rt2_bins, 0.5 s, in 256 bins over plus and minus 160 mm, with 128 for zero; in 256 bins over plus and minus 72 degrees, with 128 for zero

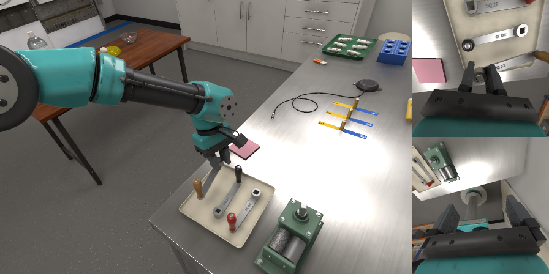R 649 -257 347, 0 0 -100, 0 -100 0, 94. L 733 173 81, -6 -26 -96, -98 20 0, 25. Camera 431 -153 584, 47 57 -67, 69 -71 -12

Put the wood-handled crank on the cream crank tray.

0 128 128 128 128 128 128 0 128 129 108 128 128 128 255
